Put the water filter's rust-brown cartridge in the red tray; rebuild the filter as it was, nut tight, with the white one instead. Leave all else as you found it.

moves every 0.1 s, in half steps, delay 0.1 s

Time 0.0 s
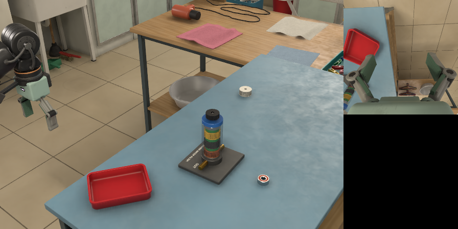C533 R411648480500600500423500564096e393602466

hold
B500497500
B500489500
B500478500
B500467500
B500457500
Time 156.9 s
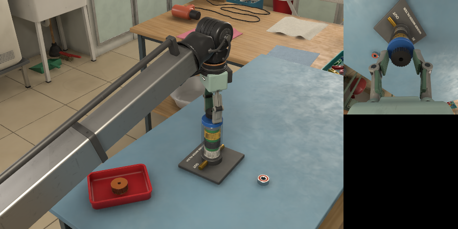C533 R525653491500600500462500593050e508603474

R500500500498346501500
R500500500498346501500
R500500500500346500500
R500500500500346500500
R500500500500344500500
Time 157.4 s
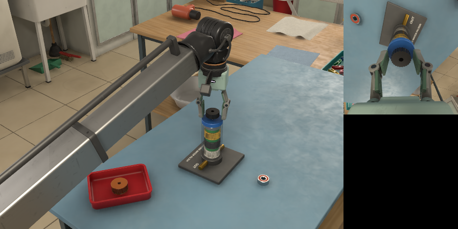C533 R525653491500600500401500516050e508603475

R500498500500344500500
R500498500500344500500
R500498500500346500500
R500500500500346500500
R500500500500346500500
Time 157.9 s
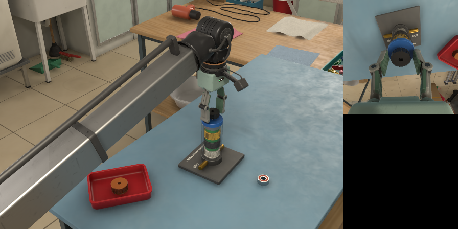C533 R525653491500600500436500423050e508603475

R500500500500346500500
R500500500500346500500
R500500500500352500479
R500500500500384500500
R500500500500426500500
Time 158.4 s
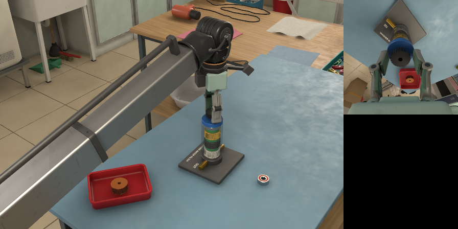C533 R525653491500600500531500405050e508603475

R500500500500474500500
R500500500500516500500
R500500500500564500500
R500500500500604500500
R500500500500634500500
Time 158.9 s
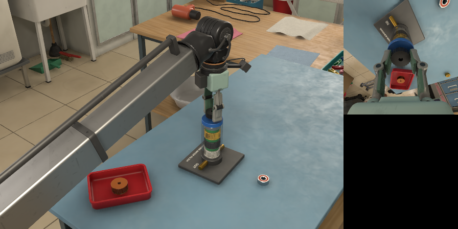C533 R525653491500600500534500406037e508603475

R500500500500646500500
R500500500500652500500
R500500500500654500500
R500500500500654500500
R500500500500654500500
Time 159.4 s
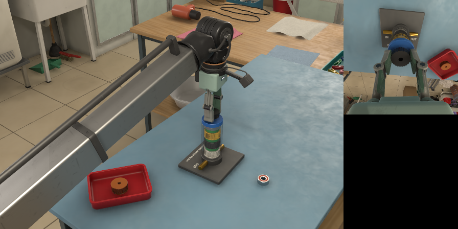C533 R525653491500600500442500419037e508603475

R500500500500654500500
R500500500500654500500
R500500500500654500500
R500500500500654500500
R500500500500656500500
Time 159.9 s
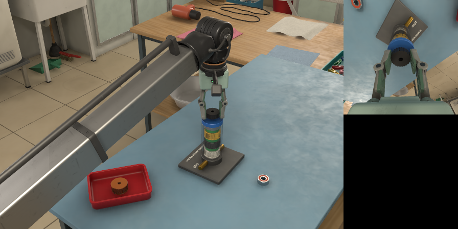C533 R525653491500600500400500507037e508603474

R500500500500656500500
R500500500500656500500
R502500499500654500500
R502500499500654500500
R502500499500654500500
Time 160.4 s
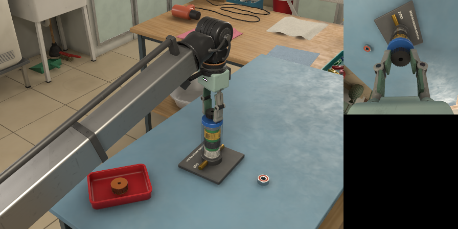C533 R525653491500600500455500589037e508603474

R502500499500654500500
R502500499500654500500
R502500499500654500500
R502500499500656500500
R502500499500656500500
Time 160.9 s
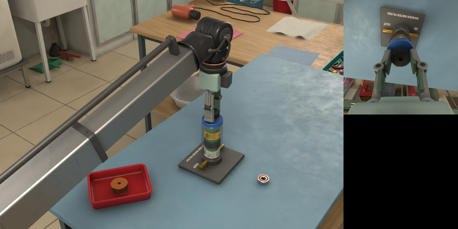C533 R525653491500600500552500585037e508603475

R502500499500656500500
R502500499500654500500
R502500499500654500500
R502500499500654500500
R502500499500646500500
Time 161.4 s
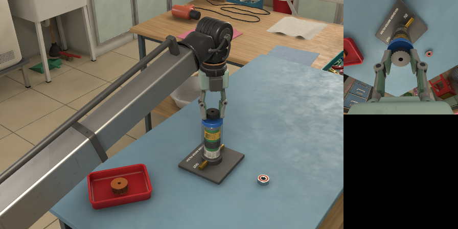C533 R525653491500600500600500499037e508603475

R502500499500610500500
hold
hold
hold
hold
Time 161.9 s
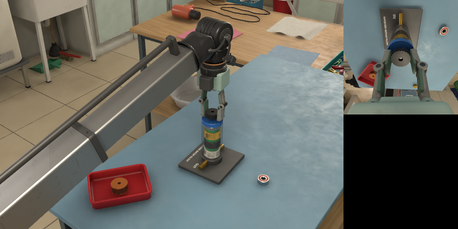C533 R525653491500600500583500445037e508603475

hold
R502500499500494500512
R502500499500482500500
R502500499500444500500
R500498500500402500500
R498500501500370500500
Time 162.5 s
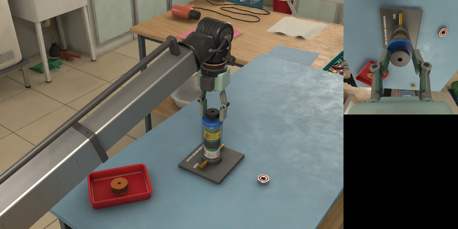C533 R525653491500600500587500451049e508603474

R498500501500354500500
R500500500500348500500
R500500500500346500500
R500500500500344500500
R500500500500344500500
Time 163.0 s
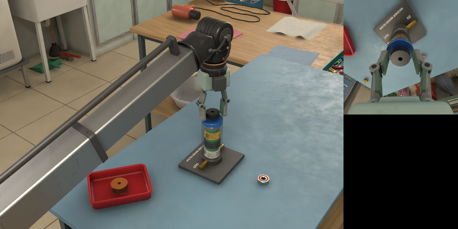C533 R525653491500600500592500540049e508603475

R500500500500346500500
R500500500500346500500
R500500500500346500500
R500500500500346500500
R500500500500346500500
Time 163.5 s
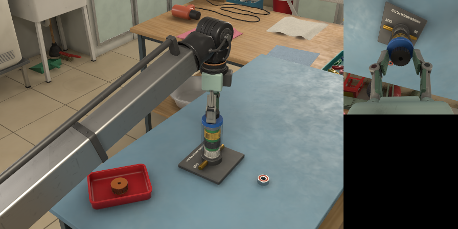C533 R525653491500600500513500599049e508603474

R500500500500344500500
R500500500500344500500
R500500500500344500500
R500500500500346500500
R500500500500346500500
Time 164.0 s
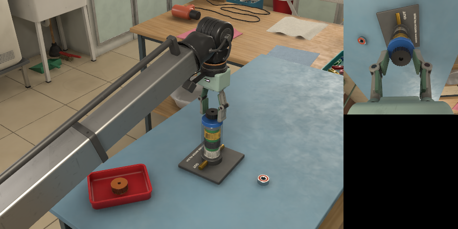C533 R525653491500600500421500562049e508603474

R500500500500346500500
R500500500500346500500
R500500500500346500500
R500500500500346500500
R500500500502344499500
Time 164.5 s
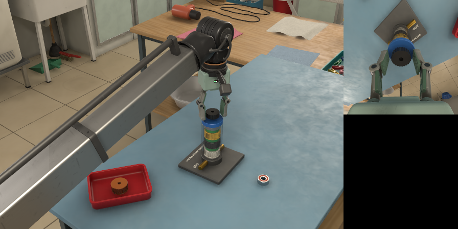C533 R525653491499600500406500465049e508603475

R500500500502344499500
R500500500502344499500
R500500500500346500500
R500500500500346500500
R500500500500352500480
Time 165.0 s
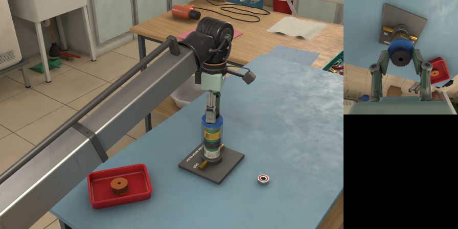C533 R525653491500600500482500402049e508603474

R500500500500386500500
R500500500500428500500
R499500498500476500500
R499500498500514500500
R499500498500562500500
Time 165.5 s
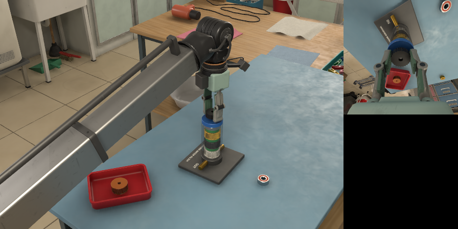C533 R525653491500600500549500413036e508603475

R499500498500604500490
R500500500500634500500
R500500500500648500500
R500500500500652500500
R500500500500654500500
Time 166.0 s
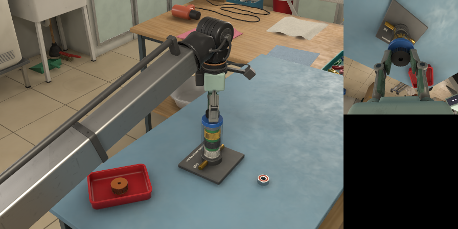C533 R525653491500600500489500401036e508603474

R500500500500654500500
R500500500500654500500
R500500500498654501500
R500502500498654501500
R500502500500654500500
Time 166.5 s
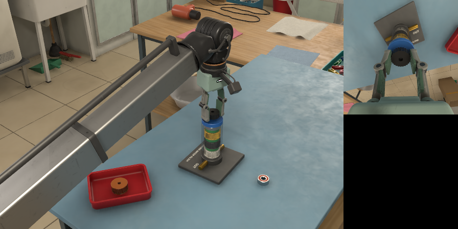C533 R525653491500600500409500458036e508603474

R501502502500654500500
R501502502500654500500
R501502502500656500500
R501502502500656500500
R503500501500656500500
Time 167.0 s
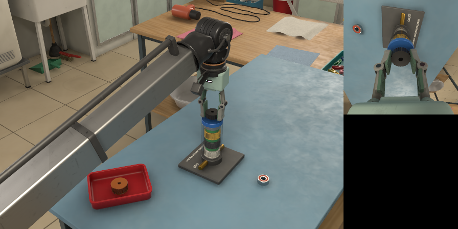C533 R525653491500600500417500555036e507603474

R503500501500654500500
R503500501500654500500
R503500501500654500500
R503500501500654500500
R502502499500654500500
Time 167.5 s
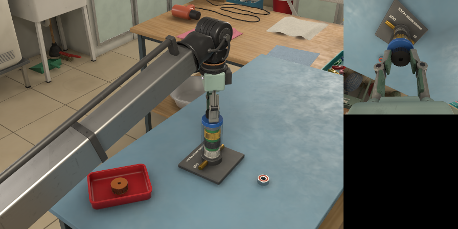C533 R525653491500600500504500600036e507603475

R502502499500654500500
R502502499500656500500
R502502499500656500500
R502502499500656500500
R502502499500654500500
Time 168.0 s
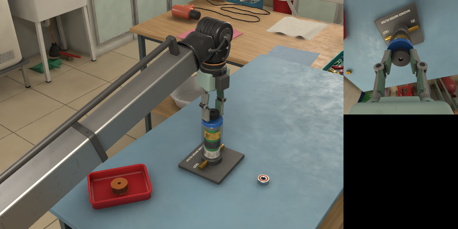C533 R525653491500600500588500548036e508603475

R502502499500654500500
R501500497500646500500
R501500497500608500500
R501500497500564500500
hold
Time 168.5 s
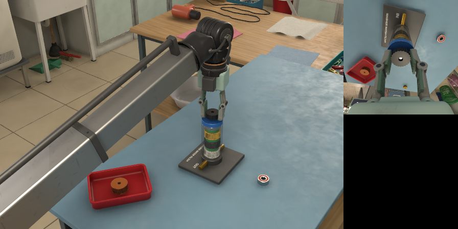C533 R525653491500600500589500455036e508603475

hold
hold
hold
R499500498500494500513
R499500498500482500500
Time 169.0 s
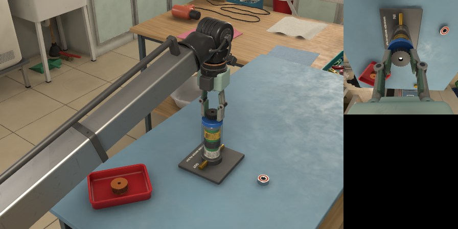C533 R525653491500600500583500444036e508603475

R499500498500444500500
R500500500500402500500
R501500502500370500500
R501500502500354500500
R500500500500348500500
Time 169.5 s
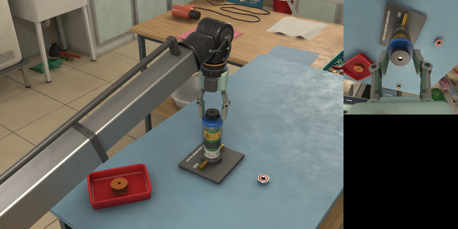C533 R525653491500600500598500481049e508603474

R500500500500346500500
R500500500500346500500
R500500500500346500500
R500500500500346500500
R500500500500346500500
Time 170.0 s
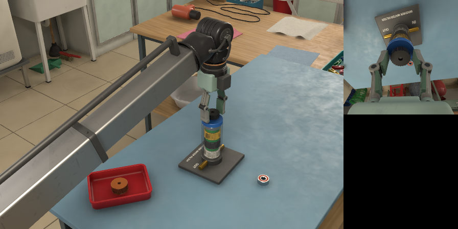C533 R525653491500600500568500573049e508603475

R500500500500344500500
R500500500500344500500
R500500500500344500500
R500500500500346500500
R500500500500346500500
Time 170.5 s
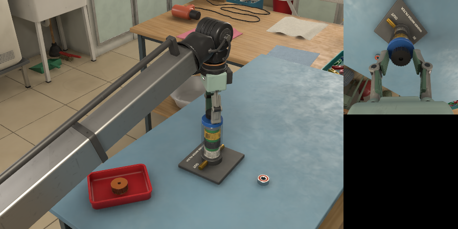C533 R525653491500600500472500596049e508603475

R500500500500346500500
R500500500500346500500
R500500500500346500500
R500500500500346500500
R500500500500344500500
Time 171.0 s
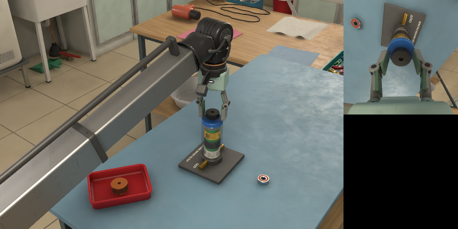C533 R525653491500600500403500526049e508603474

R500500500500344500500
R500500500500344500500
R500500500500346500500
R500500500500346500500
R500500500500346500500
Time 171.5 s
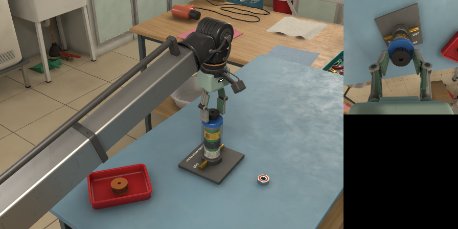C533 R525653491500600500428500430049e508603474

R500500500500346500500
R500500500500346500500
R500500500500352500479
R500500500500384500500
R500500500500426500500
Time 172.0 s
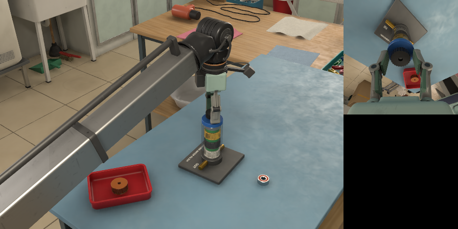C533 R525653491500600500522500402049e508603475

R500500500500474500500
R500500500500516500500
R500500500500564500500
R500500500500606500500
R500500500500634500500
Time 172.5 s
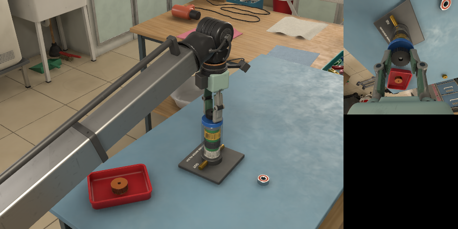C533 R525653491500600500540500409036e508603475

R500500500500646500500
R500500500500652500490
R500500500500654500500
R500500500500654500500
R500500500500654500500
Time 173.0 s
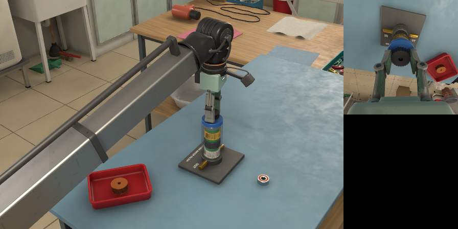C533 R525653491500600500450500413036e508603474

R500500500500654500500
R500500500500654500500
R500502500500654500500
R500502500500654500500
R500502500498654501500
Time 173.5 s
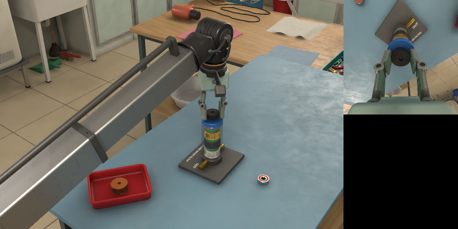C533 R525653491500600500400500497036e508603474

R500502500498654501500
R500500500500656500500
R502500499500656500500
R502500499500654500500
R502500499500654500500
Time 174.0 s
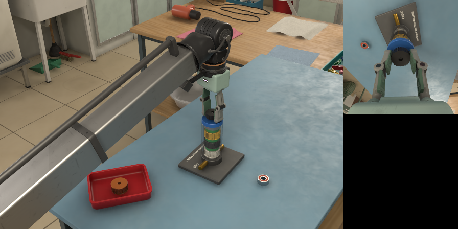C533 R525653491500600500446500584036e507603474

R502500499500654500500
R502500499500654500500
R502500499500654500500
R502502499500656500500
R502502499500656500500
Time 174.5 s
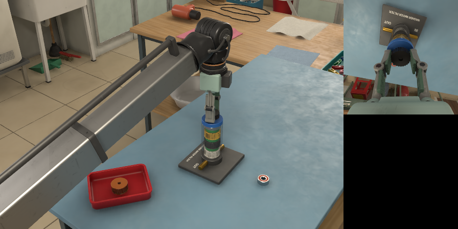C533 R525653491500600500543500590036e507603475

R502502499500656500500
R502502499500654500500
R502502499500654500500
R502502499500654500500
R502500499500648500500
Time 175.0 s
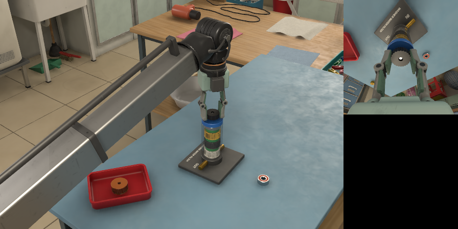C533 R525653491500600500600500509036e508604475

R502500499500610500500
hold
hold
hold
hold
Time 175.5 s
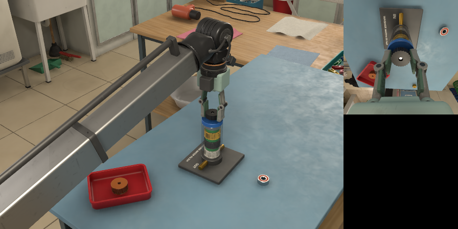C533 R525653491500600500584500445036e508604475

hold
R500500500500494500513
R500500500500482500500
R500500500500442500500
R500500500500402500500
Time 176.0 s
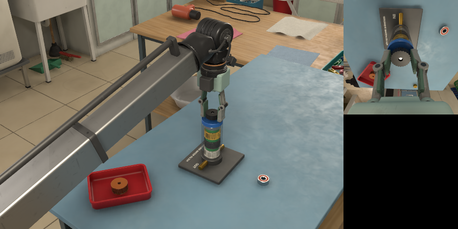C533 R525654491500600500584500446047e508604475

R500500500500368500500
R500500500500354500500
R500500500500348500500
R500500500500346500500
R500500500500344500500
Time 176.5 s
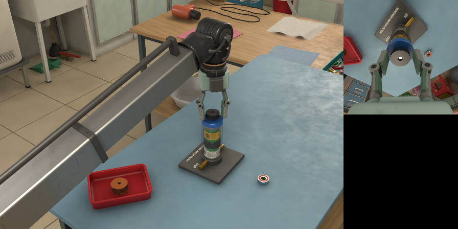C533 R525653491500600500598500521049e508604475

R500500500501344502500
R500500500501344502500
R500500500500344500500
R500500500500344500500
R500500500500344500500
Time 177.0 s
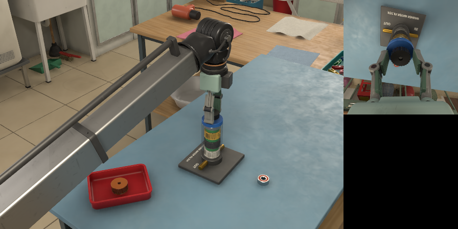C533 R525653491500600500532500595049e508604474

R500500500500344500500
R500500500500344500500
R500500500500344500500
R500500500500344500500
R500500500500344500500
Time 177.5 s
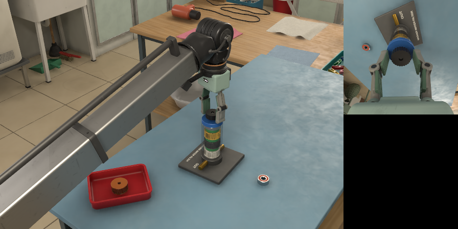C533 R525653491500600500434500575049e508604474

R500500500500350500479
R500500500500384500500
R500500500500426500500
R502500499500474500500
R502500499500514500500
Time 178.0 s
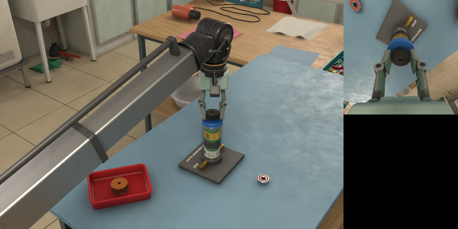C533 R525653491500600500400500497036e508604475

R500500500500564500500
R500502500500606500500
R500502500500634500500
R502502499500648500500
R502502499500652500500
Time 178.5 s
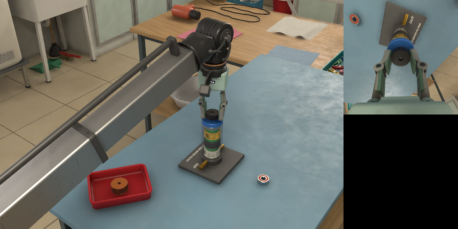C533 R525653491500600500407500536036e508604475

R502502499500654500500
R500502500500654500500
R500502500500656500500
R500502500500656500500
R500502500498656501500
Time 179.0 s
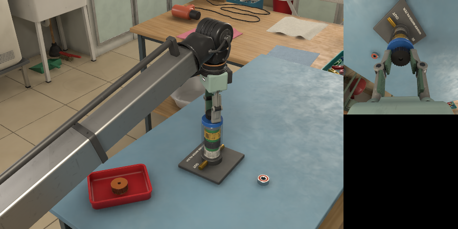C533 R525653491500600500482500598036e508604474

R500502500498656501500
R500502500498656501500
R500502500500656500500
R500502500500656500500
R500502500500656500500
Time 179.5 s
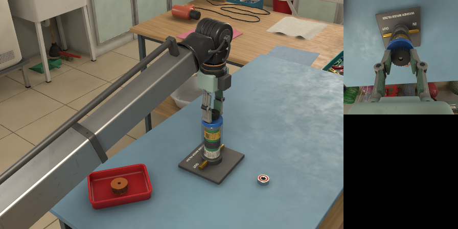C533 R525654491500600500575500566036e508604474

R500502500500648500500
R500502500500610500500
R502502499501566502500
hold
hold
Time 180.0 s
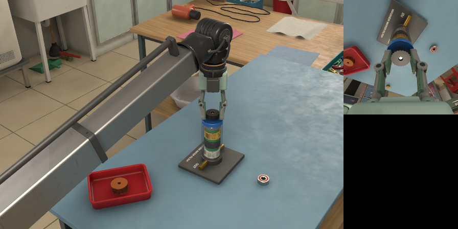C533 R525654491500600500599500488036e507604475

hold
hold
R500500500500504500520
hold
hold
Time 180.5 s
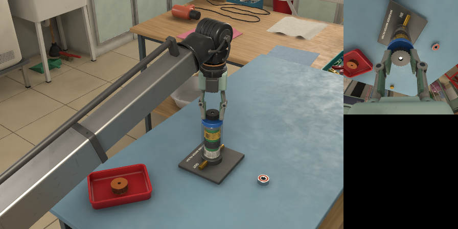C533 R525654491500600500599500484037e508604474

R500500500
R500498500500502500540
R501490502
R500474500
R500448500
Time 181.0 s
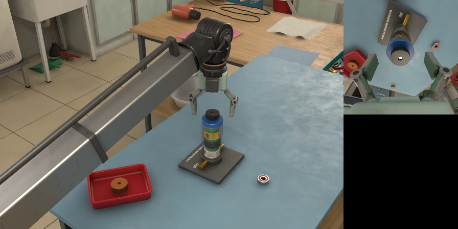C533 R525653491500600500598500482096e508604474

R499422498
R497402499
R496398498
R497414499
R499436498
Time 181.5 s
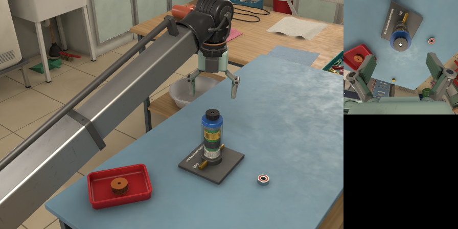C533 R525638491500600500598500482096e508591475

R499462498
hold
hold
hold
hold
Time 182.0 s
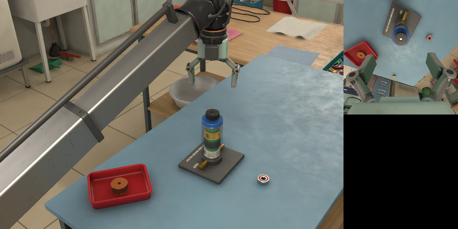C533 R525631491500600500598500482096e508583474

hold
hold
hold
hold
hold
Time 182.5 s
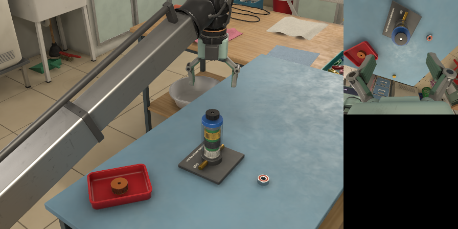C533 R525631491500600500598500482096e508583474

hold
